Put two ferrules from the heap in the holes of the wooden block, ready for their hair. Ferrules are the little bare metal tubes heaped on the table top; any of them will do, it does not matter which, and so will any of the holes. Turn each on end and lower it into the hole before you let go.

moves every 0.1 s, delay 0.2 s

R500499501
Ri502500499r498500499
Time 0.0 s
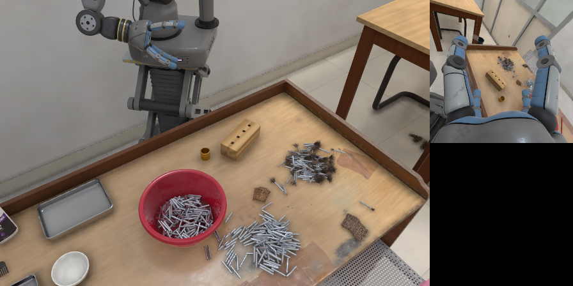C546 R474619455596527495486533407126t500427623i572500623m500572623r428500623e437548495

Ri509500496r491500496
R499499501i512500494r488500494
Ri519500488r481500488
Ri515500490r485500490
Ri511500492r489500492
Ri506500495r494500495
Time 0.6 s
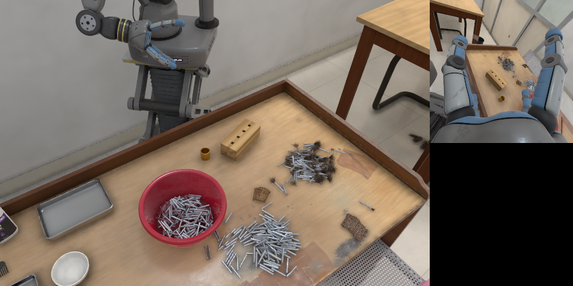C546 R474619455596527495486533407126t500427623i588500615m500572623r412500615e437548495

hold
Rt500501500m500499500
R500502500501499502500t500512500m500488500
R501507498503498505500
R501514495506498508500t500511499m500490499
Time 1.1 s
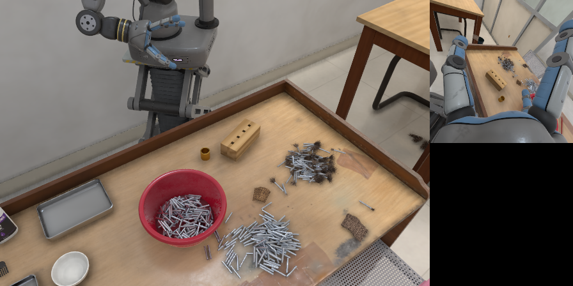C546 R474619455596527495486533407126t500428623i596500609m500571623r404500609e437548495

R502519491508498511500t500507499m500490499
R503524487509498515500t500506500m500489500
R503529482509498519500t500505500m500488500
R504533475509499523500t500506500m500488499
R505536468508501526500t500507500m500488496
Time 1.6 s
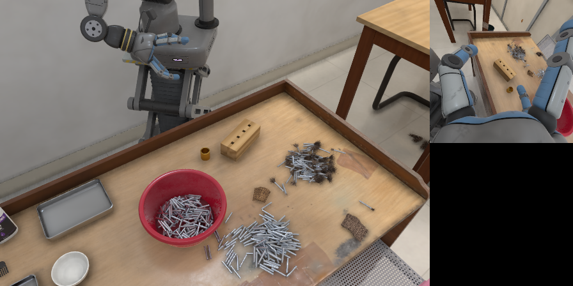C546 R475630450588546504482542411095t500444623i596500608m500552623r404500608e439550490

R507536461504505527500t500508500m500488492
R510533455500507526500t500508500m500486489
R515527452496509524500t500508498m500488492
R520521450492511521500t500508495m500489495
R526513449489511517500t500510492m500490498
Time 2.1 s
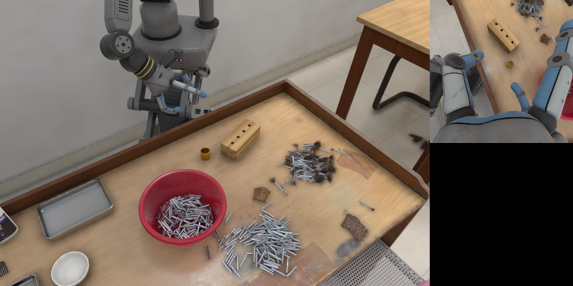C546 R479649429559581505457537417063t500456623i596500608m500532614r404500608e448557479

R531507450486511513500t500512490m500489499
R535502453484512508500t500511493m500495500
R539497456484511505500t500508496m500495500
R543492461484510502500t500506499
R546488465483509498500t500505500
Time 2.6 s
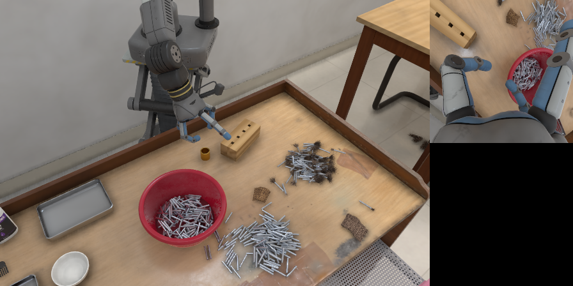C546 R495655401536590476435506425034t500472612i596500608m500519611r404500608e462566472

R546485471484508496500t500505500
R543484478486506495500t500506500
R539484483487504494500t500505500
R534485488489503493500t500501499m500498499
R527488493492502494500t500503497i497500503m500493496r503500503
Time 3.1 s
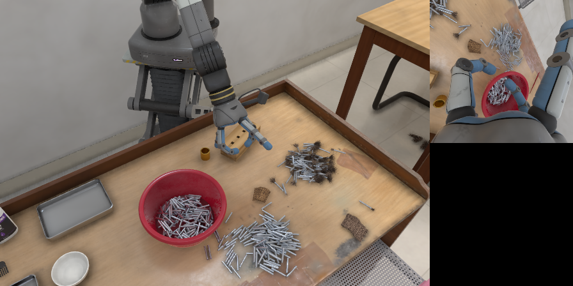C546 R519648384534579449424490435023t500481611i596500608m500517611r404500608e475573471

R521490495494502495500t500502499i500500501m500497499r500500501
R513493498496501497500t500504498i496500503m500495497r504500503
R506496500t500500502i501500499m500504503r499500499
Ri503500497r497500497
Ri503500497r497500497
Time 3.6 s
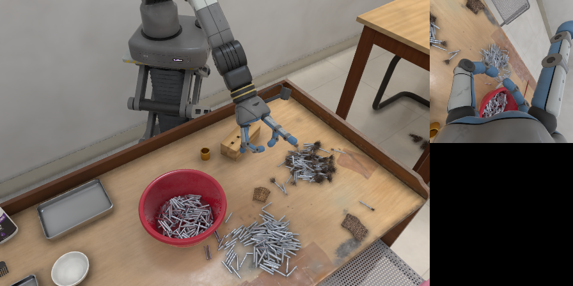C546 R531644380538569439422490439014t500485609i593500612m500512608r407500612e481577472

Ri503500497m500502501r497500497
Ri502500498r498500498
Ri502500498r498500498
R498497502
R498496502i502500498r498500498
R498497502i502500498r498500498
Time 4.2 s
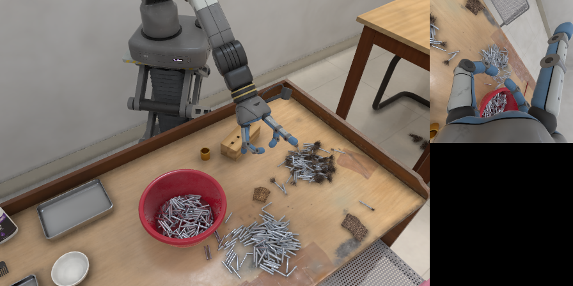C546 R531644380538569439422489439020t500483611i592500612m500516611r408500612e481577472

Ri502500498r498500498
Ri502500498
hold
Ri499500501r505500504
Rr504500503
Rr514500509
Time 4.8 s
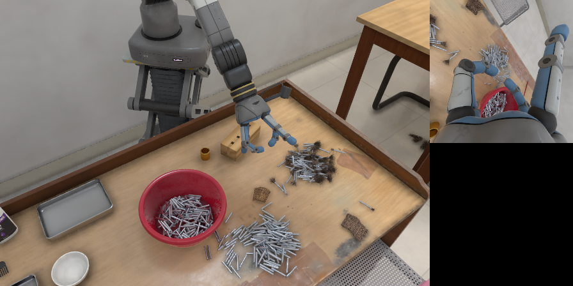C546 R531643380538569439422489439020t500483611i590500614m500516611r410500614e481576472

Ri499500501r514500508
Rr515500508
Rr515500506
Rr515500506
Rr516500505
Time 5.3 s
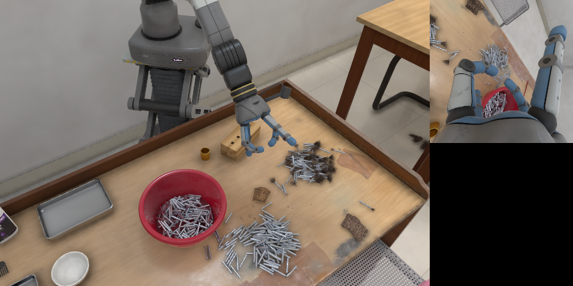C546 R531643380538569439422489439020t500483611i588500615m500516611r427500625e481576472

Rr516500504
Rr516500503
Rr516500502
Rr516500501
R499499501r516500500
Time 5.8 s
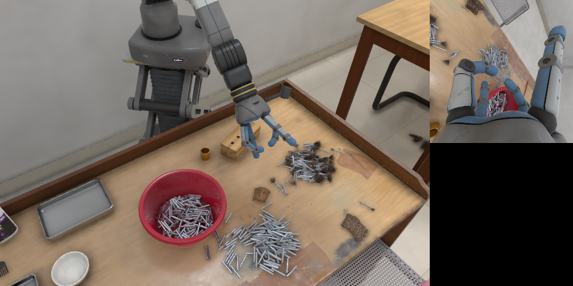C546 R531643380538569439422489439020t500483611i588500615m500516611r454500632e481576472

R499502501r516500499e500504500
R499507501r516500498e500509500
R499512501r516500497e500515500
R499517501e500520500
R499522501e500523500
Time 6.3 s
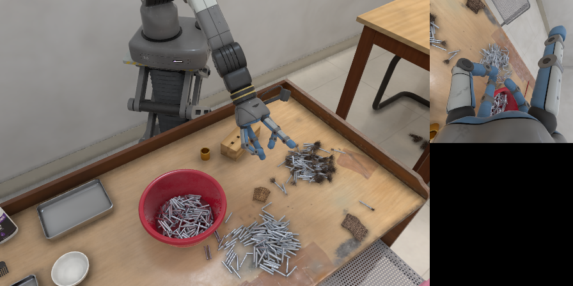C546 R531646380538569439422489439019t500484612i588500615m500516611r480500631e481578472

R499525501e501524499
R499522501e501522499
R499518501e500520500
R499517502e500519500
R499517502e500519500
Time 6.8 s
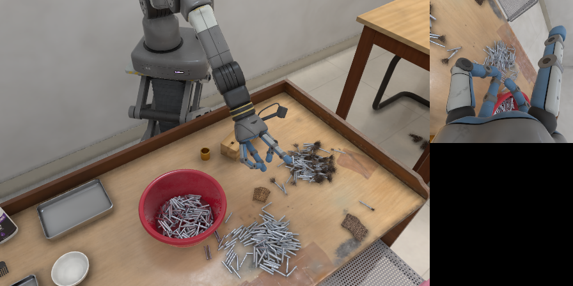C546 R531659380538569439422489439020t500484611i588500615m500516611r491500629e481589471

R500516501e500519500
R500516501e500519500
R499518501e500520500
R499517501e500520500
R499517501e500520500
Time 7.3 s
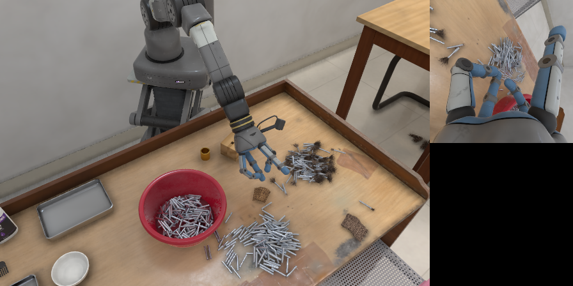C546 R531669380538569439422489439020t500484611i588500615m500516611r491500629e481600471

R499517501e500520500
R499519501e500521500
R499519501e500521500
R499518501e500520500
R499517501e500519500
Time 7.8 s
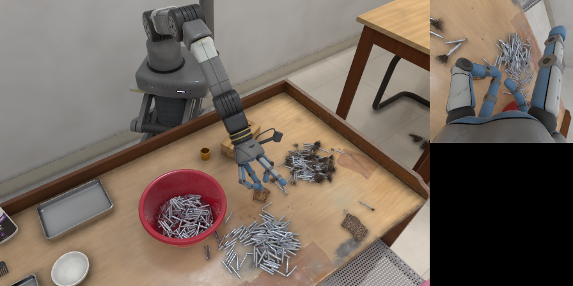C546 R531680380538569439422489439020t500484611i588500615m500516611r491500629e481610471

R499514501e500518501
R499509501e500515501
hold
R500499501
hold
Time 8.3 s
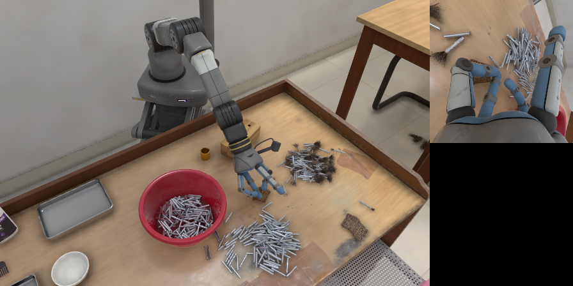C546 R531688380538569439422489439020t500484611i588500615m500516611r491500629e481620472

hold
hold
R499499501r494500502
hold
hold
Rr504500499
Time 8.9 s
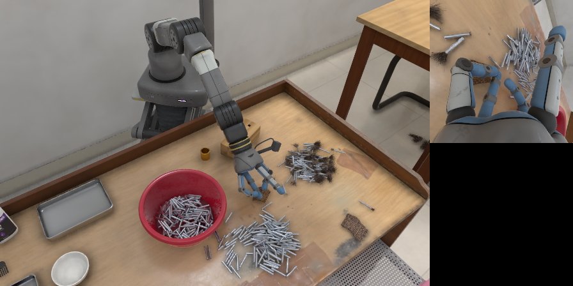C546 R531687380538569439422489439020t500484611i588500615m500516611r490500629e481620472

Rr506500498
hold
hold
Rr503500498
Rr504500498
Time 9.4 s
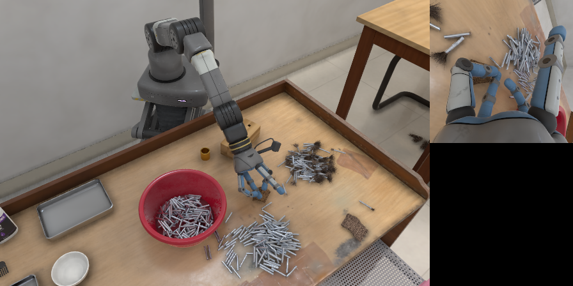C546 R531687380538569439422489439020t500484611i588500615m500516611r492500628e481620472

Rr505500498
Rr506500497
hold
Rr503500498
R500499498r503500498
R501499496r503500498
R502500495r503500498
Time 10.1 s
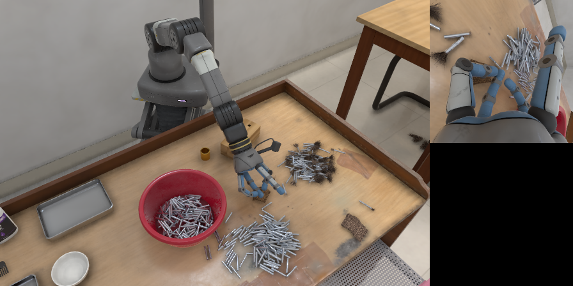C546 R531687380538569439422489439020t500484611i588500615m500516611r500500624e481620472

R502501495r502500498
R503500494r502500498
R503500494r502500498
R503501494500499500500r503500497
R503501494r503500497
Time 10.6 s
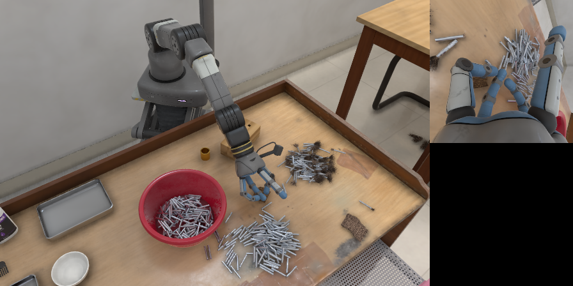C546 R532688377538569439422489439020t500484611i588500615m500516611r504500621e482625470

R503501494r503500497
R503501495501500500500r502500497
R503502496r502500497
R502502497r502500497
Rr503500496
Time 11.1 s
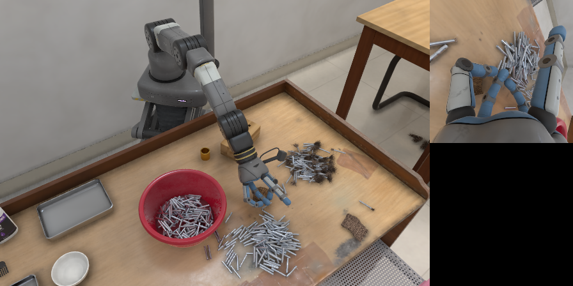C546 R534690374539570440422490438020t500483611i588500615m500516611r508500617e483632468

Rr503500496
Rr503500496
Rr502500496
Ri501500499r501500498
R500500500r501500498
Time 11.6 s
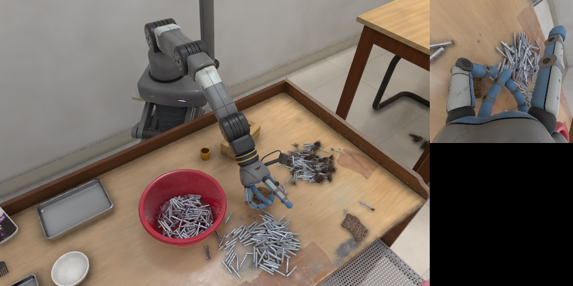C546 R535690373539570440422490438020t500483611i588500615m500516611r513500610e483636467

R501501499i501500500r501500498
R501503500500500501500i498500501
R501502500r501500498
R501502500i502500499r501500498
R500503501i503500498r501500498
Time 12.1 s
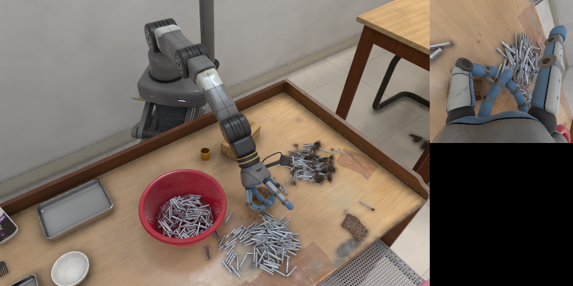C546 R535692372538571440422489438020t500483611i587500616m500516611r514500607e483638467

R500503501i503500498r501500498
R500503501i503500498r501500498
R499503501500501500500i503500498r501500498
R499502501r501500498
R499502501r501500498
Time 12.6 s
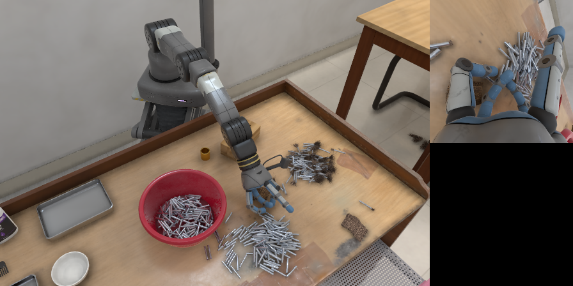C546 R536694372538571440422489438020t500483611i588500616m500516611r516500604e484641466

R500502501r501500498
R499502501r500500498
R499502501r500500498
R499502501r500500498
Rr501500497
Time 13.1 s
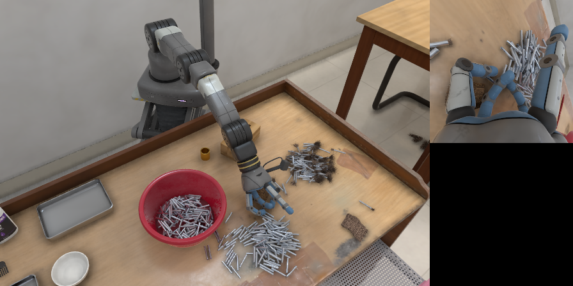C546 R536696372538571440422489439020t500483611i589500614m500516611r517500601e484643466

Rr501500497
Rr501500497
Rr501500497
R499500501
Rr500500497
Rm500497501
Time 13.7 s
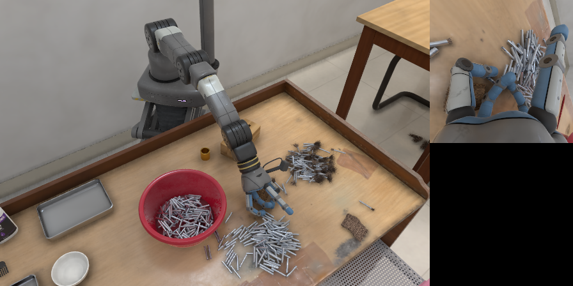C546 R536697372538571440422490439019t500484611i589500614m500516611r518500596e484643466

Rr500500498
Rm500497501r500500497
Rm500497500
Rm500497500r500500497
Rm500497500r500500497
Rm500497500r500500497
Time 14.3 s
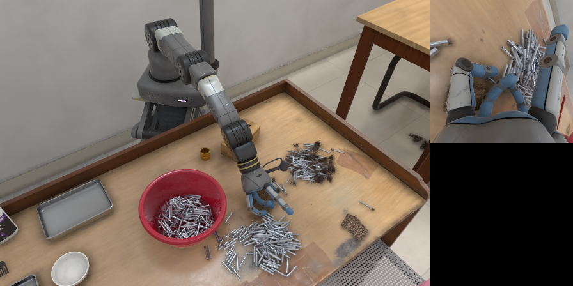C546 R536697372538571440422490439016t500484611i589500614m500513613r518500592e484643466

Rm500497500r500500497
Rm500497500r500500497
Rm500497500r500500497
Rm500496500r500500497
Rr500500497
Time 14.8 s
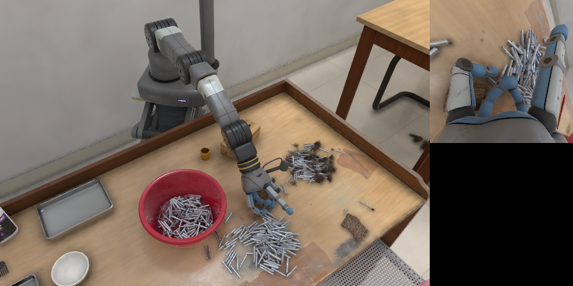C546 R536697372538571440422490439012t500484611i589500614m500509613r518500587e484643466

Rm500496500r500500497
Rm500496500r500500497
Rm500498500
R499498501m500497500r500500498
hold
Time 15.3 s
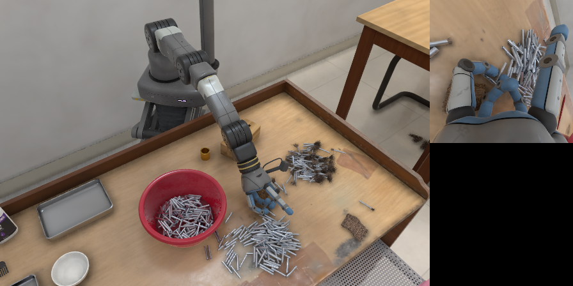C546 R536697372538571440422490439007t500484611i589500614m500504613r518500583e484643466

Rm500497500r500500498
hold
Rm500497499r499500498
hold
Rm500497499
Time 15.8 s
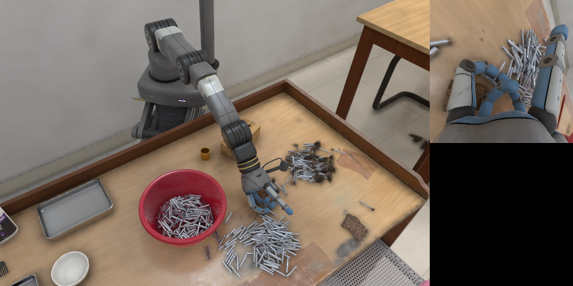C546 R536697372538571440422490439004t500484611i589500614m500501613r518500580e484643466

Rm500497499
Rm500497498
Rm500497498
Rm500497498
Rm500497498
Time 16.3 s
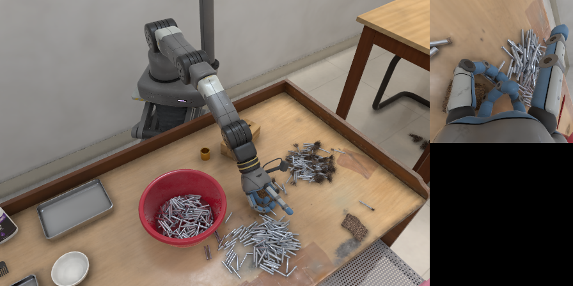C546 R536697372538571440422489439000t500484611i589500614m500497612r517500579e484643466

Rm500497498
Rm500496497
hold
hold
Rm500496496
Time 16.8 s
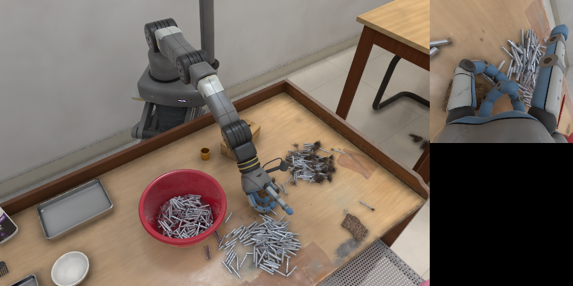C546 R536697372538571440422489439000t500482612i589500614m500496611r517500579e484643466

hold
hold
Rm500496497
hold
Rm500497498
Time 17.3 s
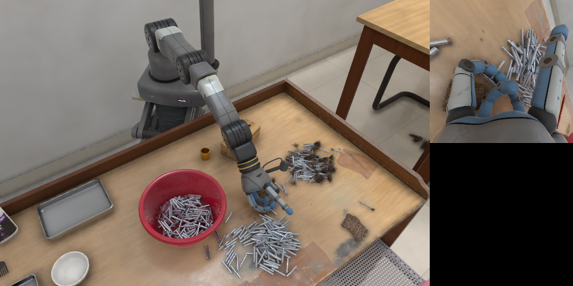C546 R536697372538571440422490439000t500482612i589500614m500496610r517500579e484643466

hold
hold
R500498501
hold
hold
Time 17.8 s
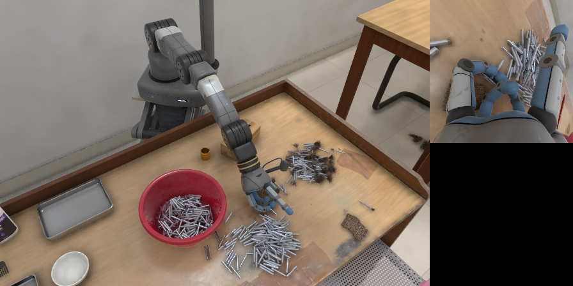C546 R536697372538571440422490439000t500483612i589500614m500495610r517500579e484643466

Rm500497499
hold
hold
Rm500496497
Rm500496496
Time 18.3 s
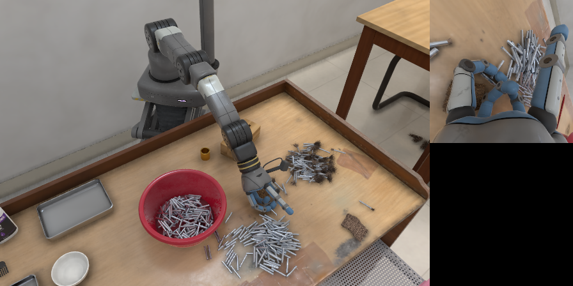C546 R536696372538571440422490439000t500482612i589500614m500495611r517500579e484643466

hold
hold
R499494502i501500499m500498498
R499489502
R499484504
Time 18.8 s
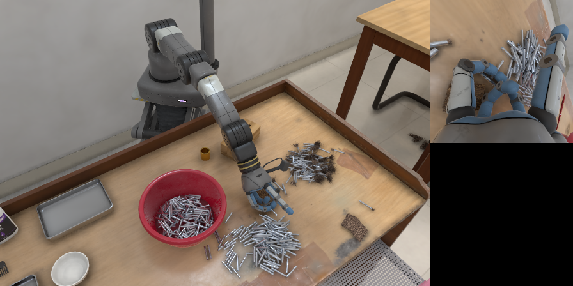C546 R536696372538571440422489439000t500482612i589500614m500495611r517500579e484643466

R499480505i501500499m500498498
R498476509i501500499
R498474512499498502500
R498475514499495506500
R498478515500492510500
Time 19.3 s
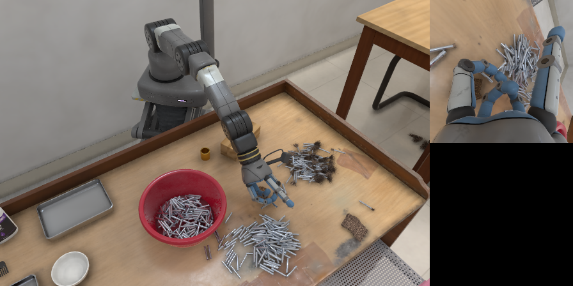C546 R536688374538571440422489439000t500482612i587500616m500494610r517500579e484634468

R498480516500491512500
R498482517500490512500
R498485516499490511500
R499487515499491511500
R499489513500493509500
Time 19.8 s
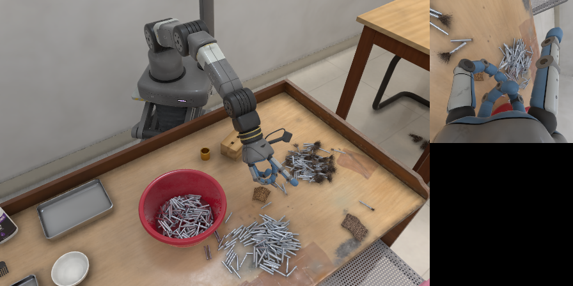C546 R535677381533576444434476429000t500482613i586500617m500494610r517500579e483622473

R499491511500494507500
R499495506500497505500
R499497503500499502500
hold
hold
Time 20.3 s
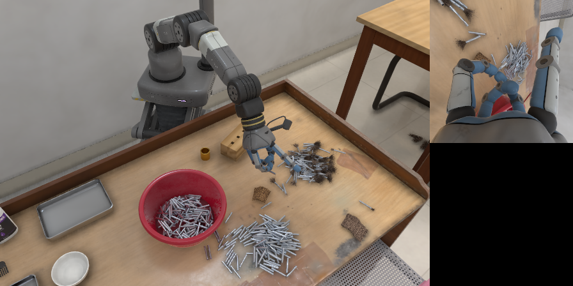C546 R535673387528580447448466422000t500482612i586500617m500494610r517500579e484617476

R499494509500497503500i501500499
R498489516500494507500
R498487521500491511500i501500499
R497488522500490513500i501500499
R498489523500489514500i501500499
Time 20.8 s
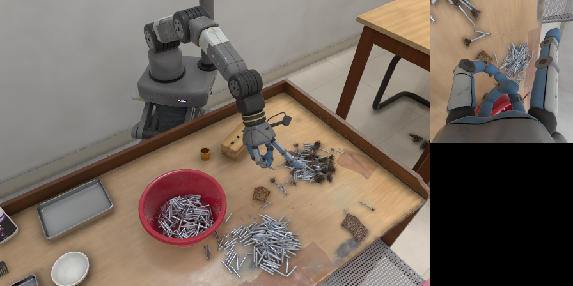C546 R535671390526582448453464419000t500482613i584500618m500494610r517500579e484614478

R498490522500488514500i501500499
R498491521501488515500
R498492520501488515500
R498492520500488515500
R498494519500488515500
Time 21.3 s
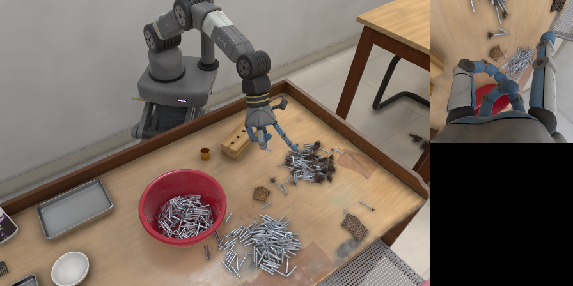C546 R534666402514587453482456412000t500482612i580500621m500494610r517500579e485608484

R499494519500488515500
R498495518501488515500
R498496518501488515500i501500499
R498496517500488515500
R499496517500488515500i501500499
